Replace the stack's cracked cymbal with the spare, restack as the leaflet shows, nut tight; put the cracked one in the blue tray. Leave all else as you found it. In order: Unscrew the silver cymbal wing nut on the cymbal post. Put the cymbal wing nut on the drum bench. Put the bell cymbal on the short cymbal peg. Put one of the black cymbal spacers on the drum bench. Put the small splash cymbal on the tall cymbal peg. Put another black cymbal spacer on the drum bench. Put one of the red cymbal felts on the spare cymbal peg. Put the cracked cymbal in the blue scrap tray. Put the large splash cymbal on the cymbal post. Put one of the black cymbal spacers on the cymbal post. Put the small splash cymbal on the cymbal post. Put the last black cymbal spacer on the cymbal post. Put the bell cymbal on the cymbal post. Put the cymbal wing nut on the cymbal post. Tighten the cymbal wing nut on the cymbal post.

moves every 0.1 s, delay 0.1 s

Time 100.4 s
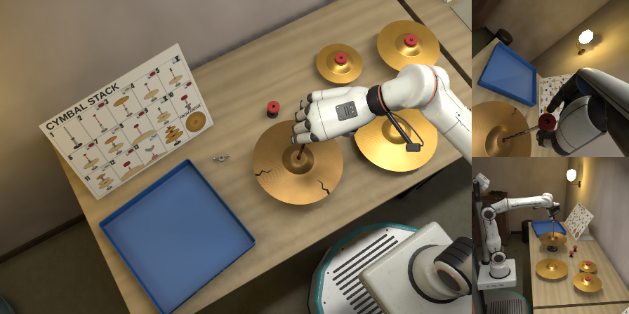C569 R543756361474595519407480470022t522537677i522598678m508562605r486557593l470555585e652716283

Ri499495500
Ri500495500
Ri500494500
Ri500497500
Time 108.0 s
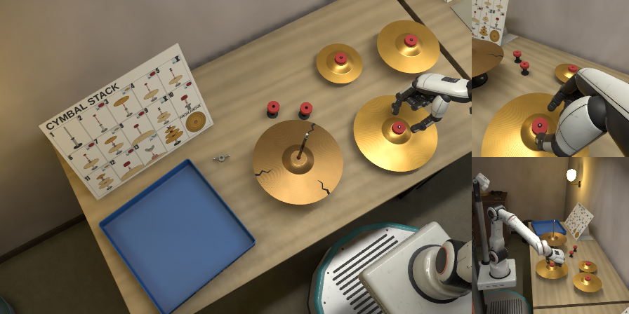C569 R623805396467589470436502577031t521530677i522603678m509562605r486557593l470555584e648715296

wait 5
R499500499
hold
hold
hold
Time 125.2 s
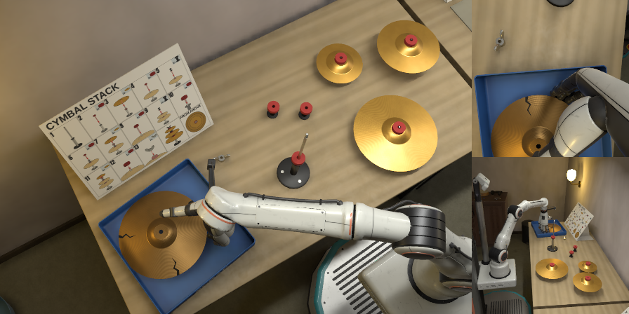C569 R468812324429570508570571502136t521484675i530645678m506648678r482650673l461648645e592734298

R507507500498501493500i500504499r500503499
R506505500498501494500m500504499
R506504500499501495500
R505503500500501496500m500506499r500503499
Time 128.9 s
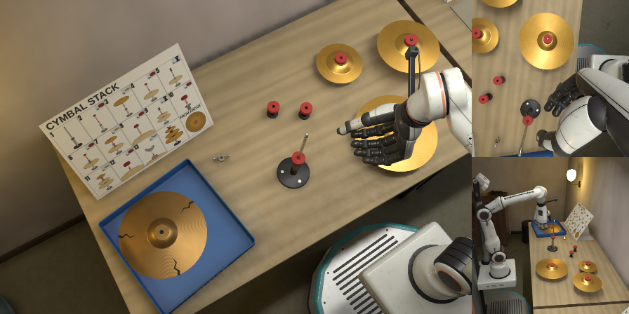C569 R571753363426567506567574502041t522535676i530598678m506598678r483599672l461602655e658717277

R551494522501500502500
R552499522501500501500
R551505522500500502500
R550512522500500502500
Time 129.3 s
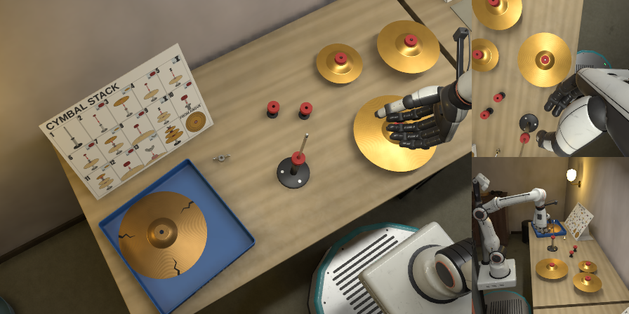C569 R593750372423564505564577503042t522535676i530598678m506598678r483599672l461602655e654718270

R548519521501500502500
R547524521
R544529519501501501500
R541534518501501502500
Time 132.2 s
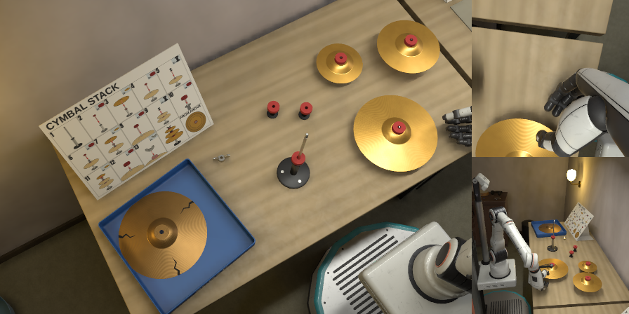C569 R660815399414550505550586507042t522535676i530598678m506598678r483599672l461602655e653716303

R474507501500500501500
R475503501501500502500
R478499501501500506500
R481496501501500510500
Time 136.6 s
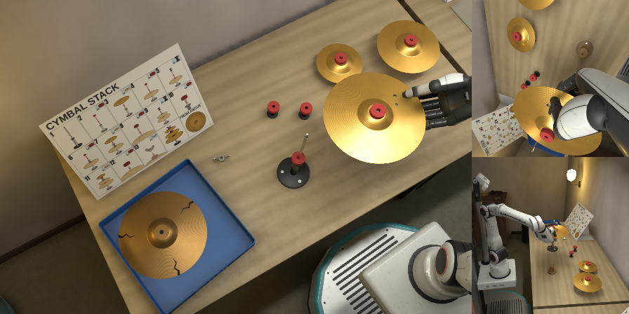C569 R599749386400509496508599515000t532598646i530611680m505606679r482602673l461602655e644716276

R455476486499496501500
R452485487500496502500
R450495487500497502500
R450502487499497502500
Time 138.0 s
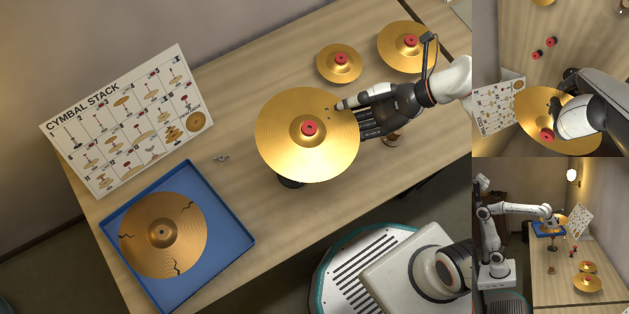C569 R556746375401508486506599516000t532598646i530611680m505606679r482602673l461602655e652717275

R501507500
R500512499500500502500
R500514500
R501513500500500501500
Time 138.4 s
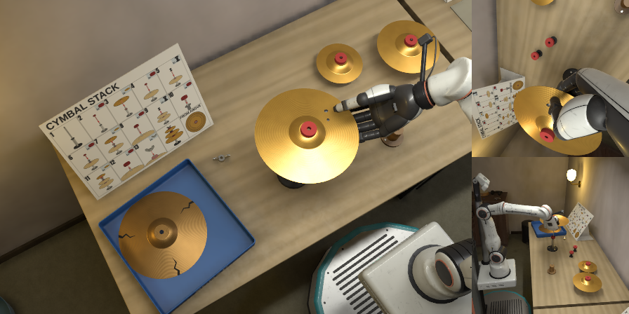C569 R556749375401507486505599516000t532598646i530611680m505606679r482602673l461602655e652717275

R501511500
R501509499
R501509499
R501507500
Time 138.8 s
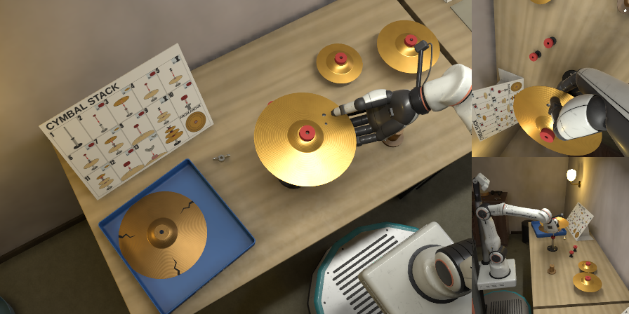C569 R556755375401507486504599516000t532598646i530611680m505606679r482602673l461602655e652717275

R501504500
hold
hold
hold
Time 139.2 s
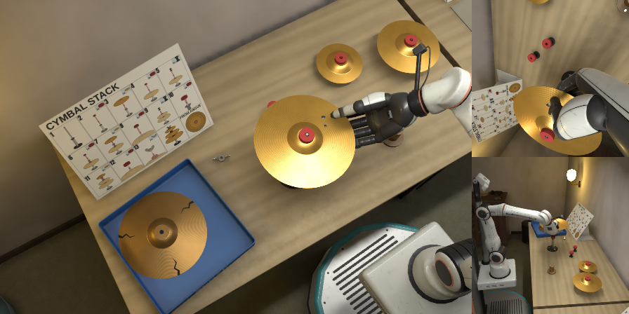C569 R556757374401507486505599516000t532598646i530611680m505606679r482602673l461602655e652717275

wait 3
R501498500
hold
R501499500
hold
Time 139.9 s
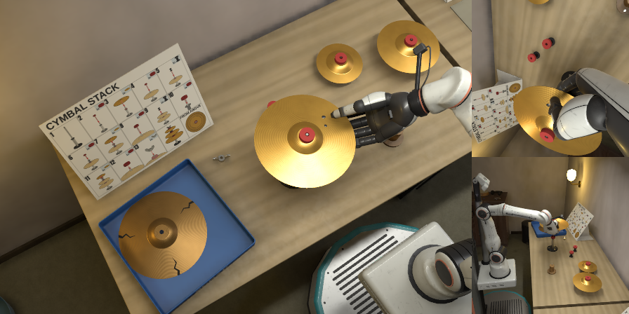C569 R556757374401507486505599516000t532598646i530611680m505606679r482602673l461602655e652717275

R501501500
R501508499500500501500
R501517498
R501523498
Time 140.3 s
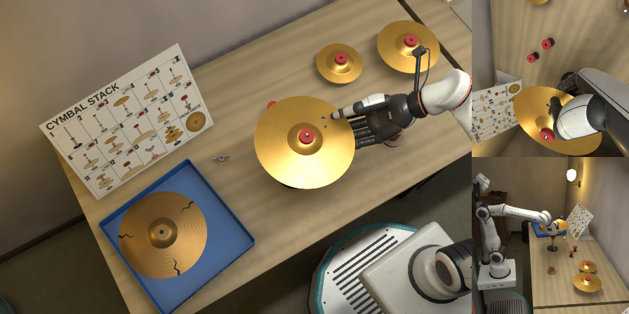C569 R556760374401507486505598517000t532598646i530611680m505606679r482602673l461602655e652717274

R501527500
R501528500
R501528500
R502527499
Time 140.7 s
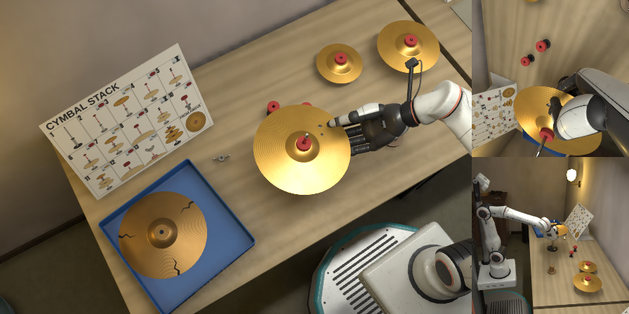C569 R556772374401507486504598517000t532598646i530611680m505606679r482602673l461602655e652716275

R502528499
R501528500
R501527500
R501526499
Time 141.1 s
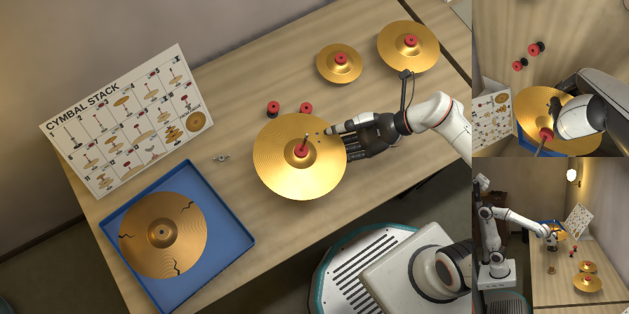C569 R557785374401506486504598517000t532598646i530611680m505606679r482602673l461602655e651716278

R501524499
R501517500
R501509500
R501503500
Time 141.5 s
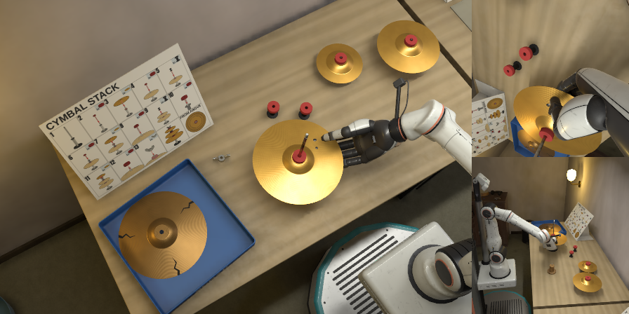C569 R557794374401506486504598517000t532598646i530611680m505606679r482602673l461602655e649715282

hold
hold
R500500500500500500500t501507493i500493500m500496500r500499500
R502500500t499500500i500499500m500499500r500500501
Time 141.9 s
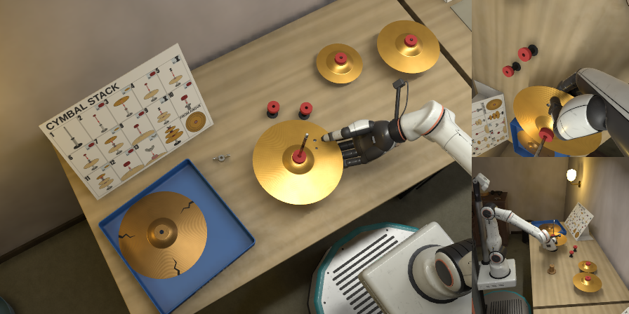C569 R557795374401507486504598517000t532598646i530611680m505606679r482602673l461602655e649715282

R508502501498500498500t500499500i500501500m500501500r500501500l500501500
R514504503497500496500t500499500i500502500m500502500r500502500l500502500
R518505504496501494500t500499500i500503500m500503500r500503499l500503500
R519505504496501494500t499496503i500502500m500502500r500501500
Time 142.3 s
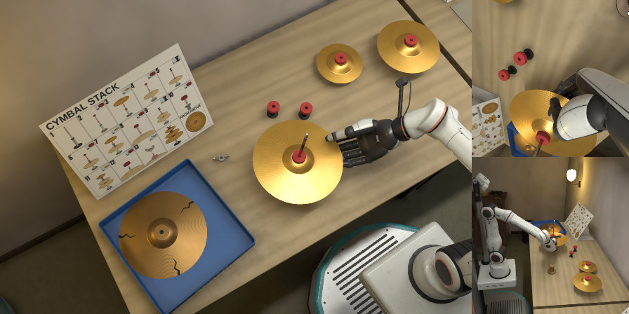C569 R561796374402511486509599514000t532596647i530613680m505607680r482604673l461604655e649715282

R518505504496500494500t495471518i500497499m500498499r500498500l500499500
R518506504495500494500t494466520i500495499m500496499r500497500l500498500
R520505504496500495500t494466517i500495499m500495499r500496500l500497500
R522503504497500496500t496477510i500494500m500494500r500496500
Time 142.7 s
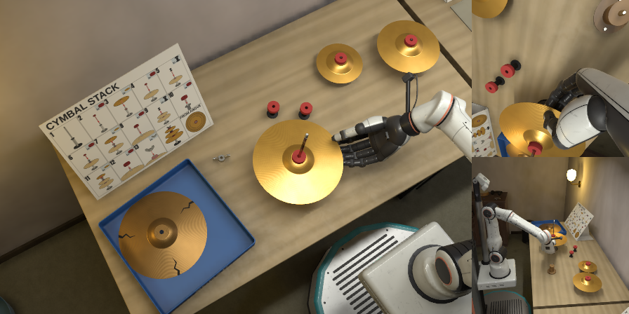C569 R569799376403518486518598507020t527566666i529610679m505605679r482603673l461603655e648715284

R526498505t497482507i500493500m500494500
R527494505t498485505i500493500m500496499
R523493503t498488503i500494499
R515494502t499492502i500496500
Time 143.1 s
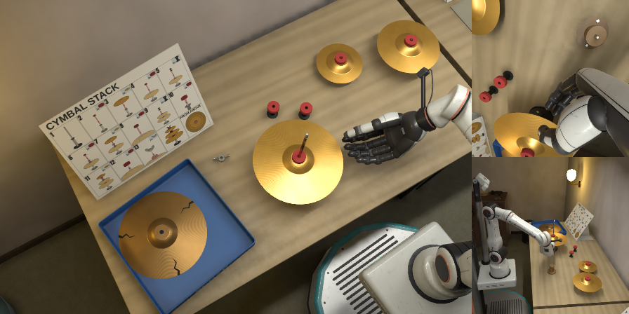C569 R580798378403521486520598505037t522542675i529602679m505599678r482599673l461602655e648715284

R507496501t499495501i500497500r500500499
hold
Rt500498500
hold
Ri500501500
Rt500494501i500508501m500494497r500499500
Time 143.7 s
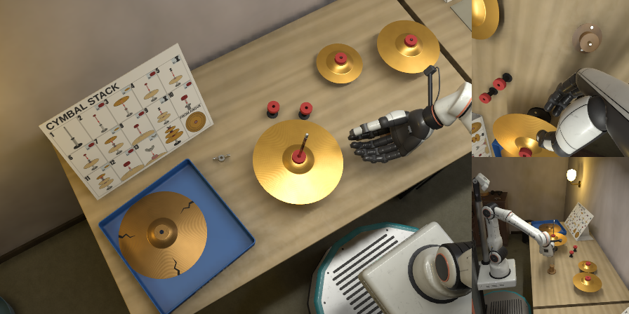C569 R583796378403521486520598505042t521535676i529598678m505599678r482599672l461602655e647715283

Rt500480503i498524503m501476481r501484493l502492498
Rt500465502i494539501m503464453r502461464l506471485
Rt501463499i493537497m503475446r503463441l510453456
Rt500470496i494523495m502491455r502481439l507465442
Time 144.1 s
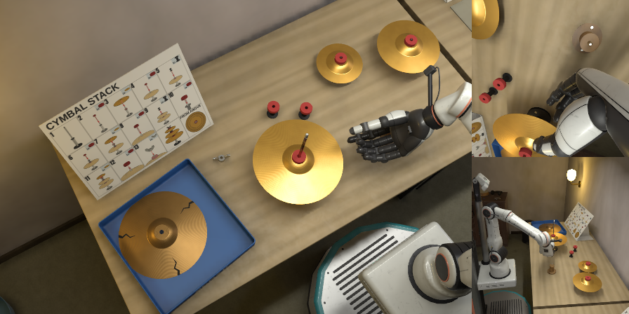C569 R583796378403521486520598505063t521514679i527625682m507571653r484576659l464588650e647715284

Ri498510497m501498480r500497463l501488452
Rm500498491r500500485l500500480
Rm500500495r500501495l501500495
R500500500t500506501i500498500r501500497l501501496
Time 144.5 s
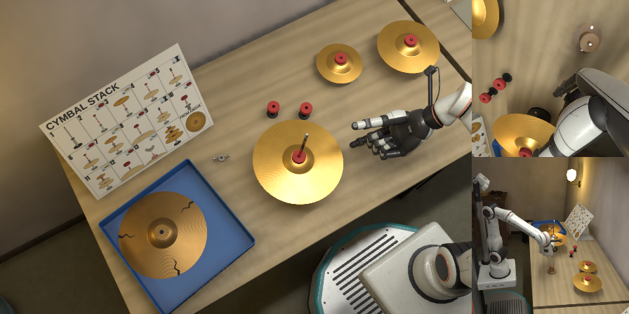C569 R583796378403521486520598505098t521485675i522648676m509561609r485557597l469554589e647715284

R499501504503497500500t500512502i499493502
R497501508506494501500t500516501i499488501
R495502512509491502500t500512500i500485501
R494503514512488503500t500510500i500489500
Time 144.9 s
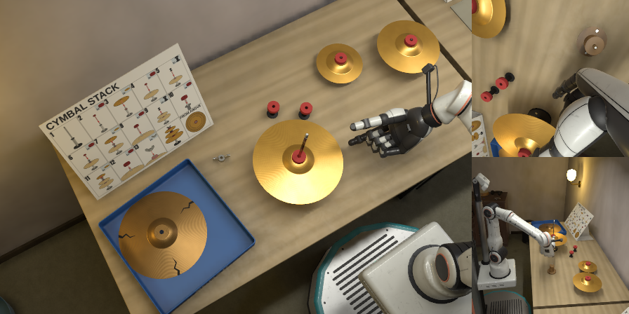C569 R582797380404521482519598510083t521497677i521640678m509562605r486557594l470555585e647715286

R493503516513488503500t500511500i500489500
R493502516513488503500t500513500i500488500
R493501516513488503500t500511500i500489500
R493502516513488503500t500510500i500489500
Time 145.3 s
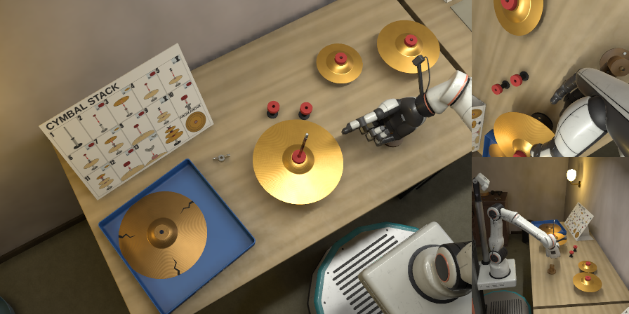C569 R579798386408522468511594531059t522512677i521623678m509562605r486557594l470555585e646715296

R493502516513488503500t500509500i500488500
R493502515513488503500t500509500i500488500
R492501515513488503500t500509500i500495500
R492501514513489503500t500502500i500494500
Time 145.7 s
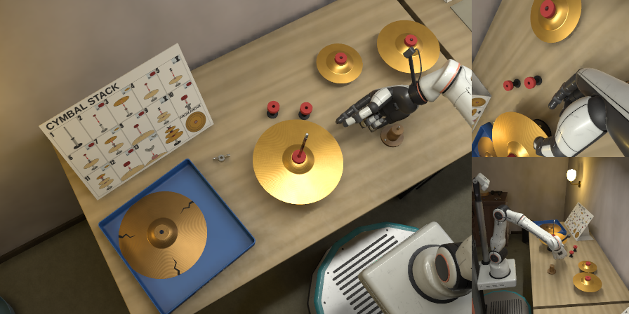C569 R576800392415525454499586550039t521524677i521608678m509562605r486557594l470555585e645716306

R493502514513488503500t500503500i500496500
R493502515513488503500t500503499i500496499
R492502515513488504500t500512498i501489498m500500497r500501497l500501497
R492502513513488504500t500502500i500498500m500500501r499500500l500500499
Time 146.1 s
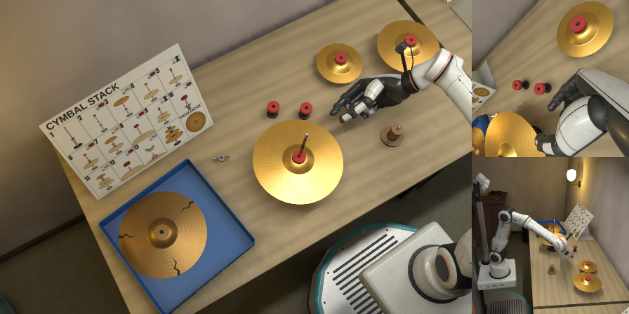C569 R573801399424532444484575564032t522529677i522602678m509562605r486557594l470555585e644719315

R492502513513488503500t500506499i500494499m500500498r500500499l501500498
R492502512513489503500t500495501i499505501m500500502r500500502l501500501
R492502512513489503500
R492502512513488503500
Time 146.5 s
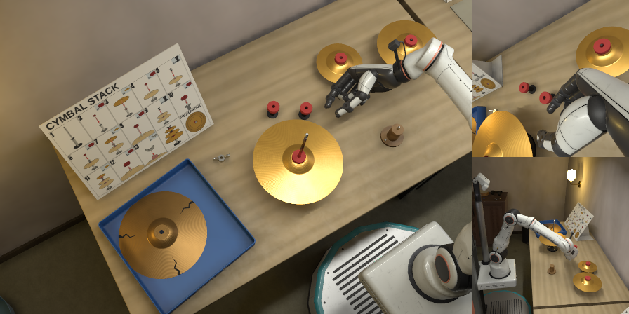C569 R570803404434541437467560573023t522535676i522597677m509561604r486557592l470556583e642722324

R492503512513488504500
R492503511513488504500
R492503510513488503500
R491502510513488503500
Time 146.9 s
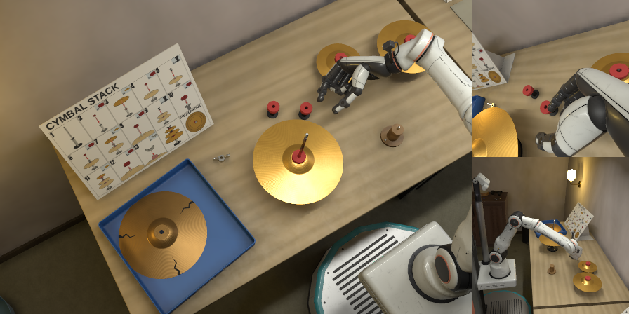C569 R567805410445551434450543575030t521531677i521602678m509561605r486557594l470556584e640726332

R492503510512488503500
R492503510512488503500
R492504510513488504500
R492504509513488504500
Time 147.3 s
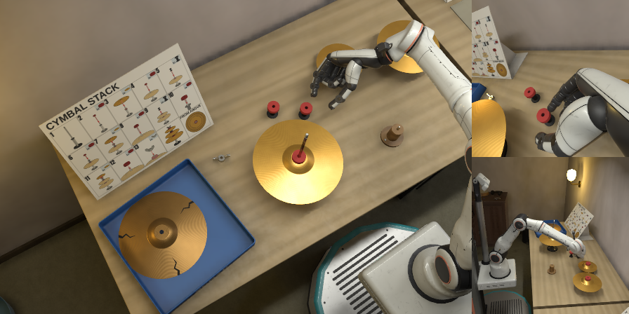C569 R564807415456561435434527570030t521531677i521602678m509561605r486557594l470556584e637730338

R492504509513488503500
R492503509513488503500
R493504508511489503500
R494504506509491503500
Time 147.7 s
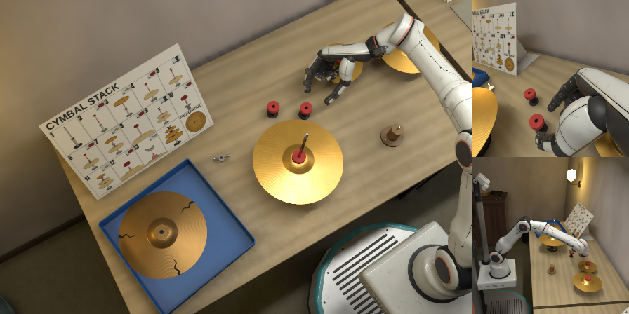C569 R561810420465572440420510559030t521531677i521602678m509561605r486557594l470556584e635734344

R495502504507494502500
R497501502505496501500
hold
hold
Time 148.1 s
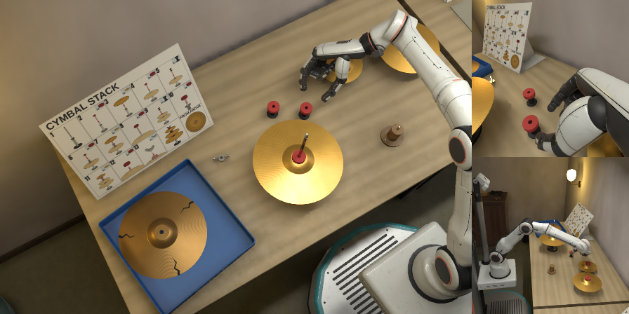C569 R559812422470578445414502550030t521531677i521602678m509561605r486557594l470556584e633737347

hold
R498506494
R495514489
R494519485
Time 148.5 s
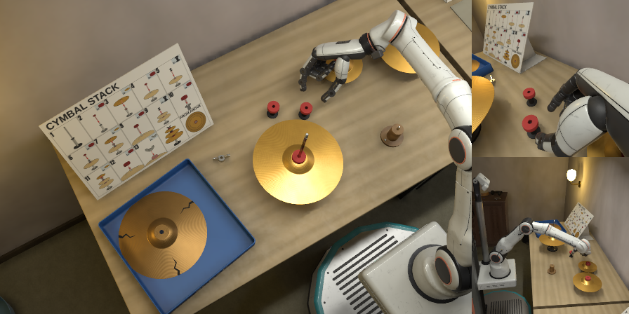C569 R558813422470578445414502550030t521531677i521602678m509561605r486557594l470556584e633736346

R494519485
R494519485
R493517487
R495514489
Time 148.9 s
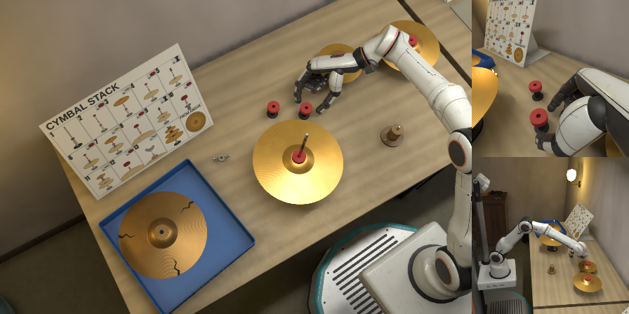C569 R555822415470578445414502550030t521531677i521602678m509561606r486557594l470556584e632735345

R497510492
hold
R500500498
hold
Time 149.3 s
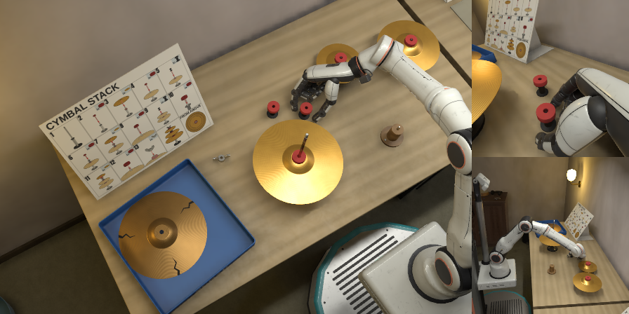C569 R553827412470578445414502550030t521531677i521602678m509561606r486557594l470556584e631735344

hold
R500499500t500504500i500497500
Rt500506500i500495500
Rt500506500i500494500
Rt500505500i500494500
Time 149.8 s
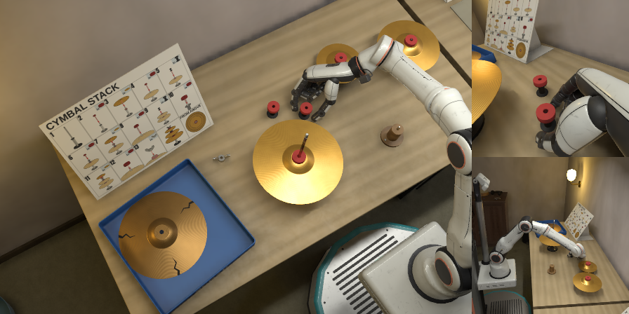C569 R553826412470578445414502550025t522534677i522599678m509561605r486557594l470556584e631735344

Rt500504500i500494500
Rt500504500i500494500
Rt500504500i500494500
Rt499504500i500494500
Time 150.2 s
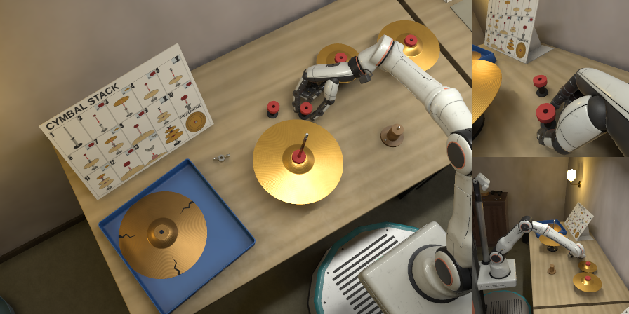C569 R553826412470578445414502550016t522540677i522592678m509561605r486557594l470556584e631735344

Rt499504500i500494500
Rt500505500i501494500
Rt500505500i501493500
Rt500505500i501493500
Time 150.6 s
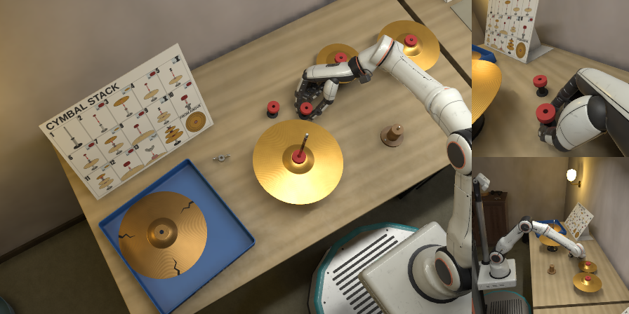C569 R553826412470578445414502551007t521545677i522585679m509561605r486557594l470556584e631735344

Rt500501499i500498499
Rt501505498i501494497m500500499r500500499l500500499
Rt501511497i501490496m500500495r500500496l500500496
Rt501514496i502488496l501500496
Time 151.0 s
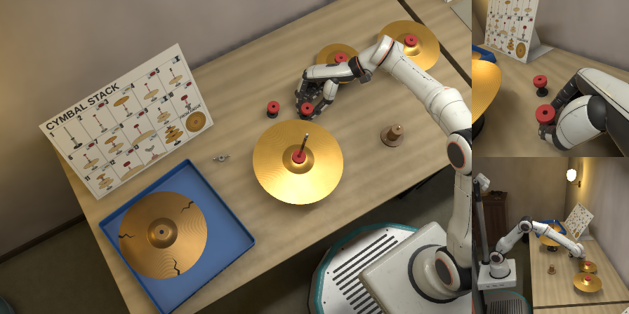C569 R553826412470578445414502550004t521547676i523581678m509562605r486557593l470556584e631735344

R501498499i502488496m500500495r500500496l501501496
R501491499t500512497i502487496m500500495r500500496l501501496
R500481499t500511497r500501496
R500468495m500500496r500501496l500501497
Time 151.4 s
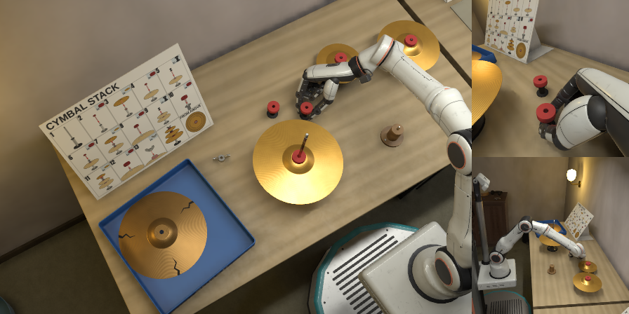C569 R554825412470578445414502551002t522548676i523581678m509562599r486557588l470557579e631734343

R501459489m500500496r500501496l500501497
R502454484500501500500
R502452481500502501500m500500496r499501497l500501497
R502453480
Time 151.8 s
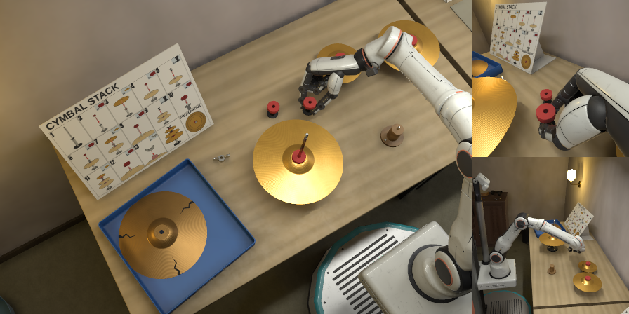C569 R554809408469578446414502552002t522548676i523581678m509562594r486558583l470558575e633728335

R501452480500501500500m500501497r499502498l500501498
R501453480
R502453480499501500500m500501498r500502498
R502453481499501500500
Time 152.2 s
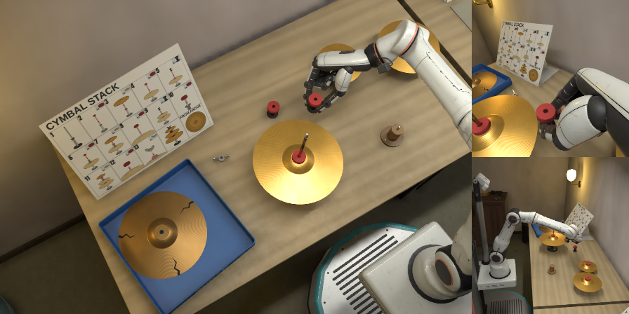C569 R554788400467578448416501554003t522548676i523581678m509563590r486560580l469559572e637721322

R502452480499501500500
R502452480
R501452479500501500500
R498455476
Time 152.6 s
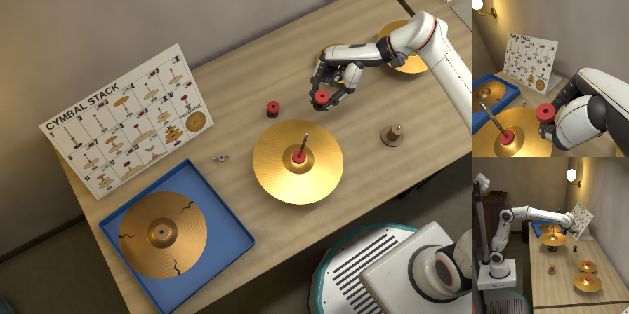C569 R554768392466578448417501556003t522548676i523581678m509564589r486561579l469559572e640718311

R495458471499501500500
R489469466499502500500
R483479460
R481491462500501500500
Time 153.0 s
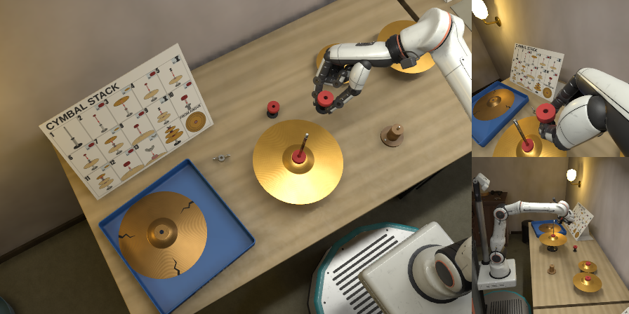C569 R551751380464578449419501558003t522548676i523581678m509564589r486561579l469559572e642716301

R482499468
R487503477
R492503486
R497502494500501500500
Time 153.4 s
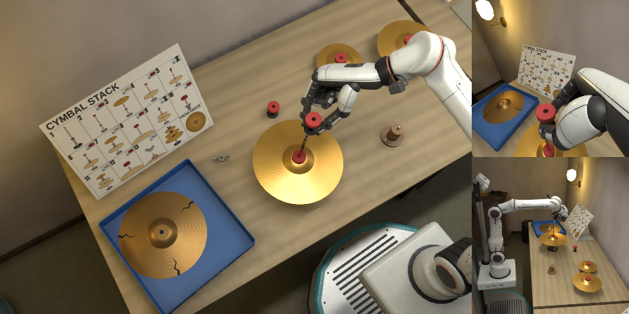C569 R543749365464578449419502559003t522548676i523581678m509564589r486561579l469559572e646715292

hold
hold
hold
hold
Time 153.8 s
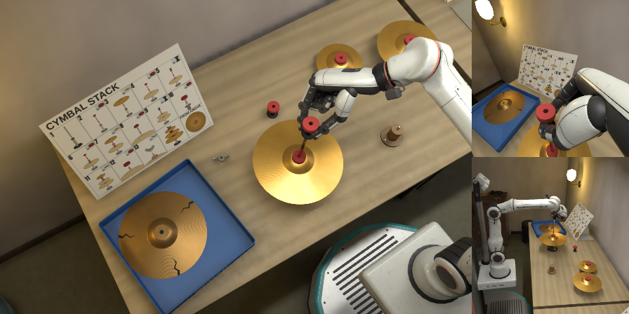C569 R542750364464579450420502560003t522548676i523581678m509564589r486561579l469559572e646715291

R500503500501500502500
R500507500503500503500
R501509500
R501508500501500501500
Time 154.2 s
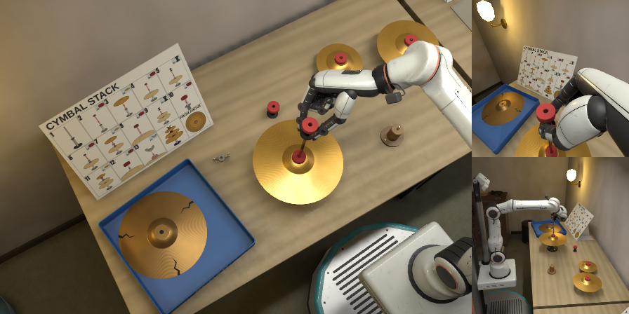C569 R542752364462579452420498560003t522548676i523581678m509564589r486561579l469559572e647715290

R501507500
R501507500
hold
hold
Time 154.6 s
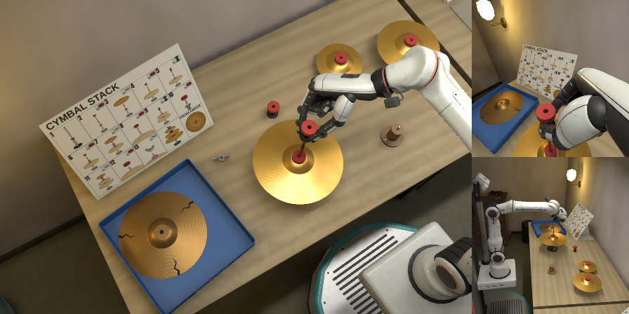C569 R542755364462579452420498560003t522548676i523581678m509564589r486561579l469559572e647715289

R501499499
hold
R501501500
R501510500
R501521500
